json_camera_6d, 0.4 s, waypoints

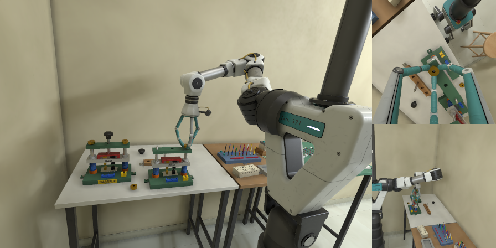R 4 100 846, -10 96 28, -74 12 -67, 23, tips 0 -18 199, 15 9 199, -16 9 199. Base. Camera 515, 10 -95 -28
{"arm": {"position": [0.004, 0.100, 0.846], "rotation": [0.670, 0.271, -0.692, -0.736, 0.118, -0.666], "gripper": 0.023, "thumb": [0.000, -0.018, 0.199], "index": [0.015, 0.009, 0.199], "middle": [-0.016, 0.009, 0.199]}, "base": [0.000, 0.000, 0.000]}

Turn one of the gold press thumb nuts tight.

{"arm": {"position": [0.004, 0.099, 0.846], "rotation": [0.739, 0.256, -0.623, -0.667, 0.144, -0.731], "gripper": 0.025, "thumb": [0.000, -0.019, 0.199], "index": [0.017, 0.010, 0.199], "middle": [-0.017, 0.009, 0.199]}, "base": [0.000, 0.000, 0.000]}
